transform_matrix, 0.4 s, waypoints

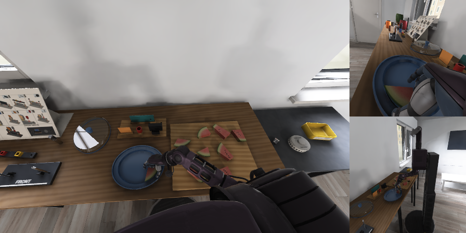R 304 38 46, -29 42 -86, 73 68 9, 39, tips 13 4 104, 12 75 105, 5 36 61, -9 34 52, -19 33 47. Base. Head -18 53. Camera 120 -25 699, 57 -19 -80, -31 -95 0
matrix: -0.623 0.728 -0.286 0.304 0.600 0.679 0.423 0.038 0.502 0.092 -0.860 0.046; gripper: 0.039; thumb: 0.013 0.004 0.104; index: 0.012 0.075 0.105; middle: 0.005 0.036 0.061; ring: -0.009 0.034 0.052; little: -0.019 0.033 0.047
base: 0.000 0.000 0.000
head: -0.316 0.924

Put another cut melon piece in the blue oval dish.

matrix: -0.798 0.554 -0.237 0.320 0.503 0.829 0.246 -0.024 0.333 0.078 -0.940 0.098; gripper: 0.041; thumb: 0.013 0.003 0.104; index: 0.013 0.076 0.105; middle: 0.005 0.036 0.062; ring: -0.008 0.034 0.055; little: -0.018 0.033 0.048
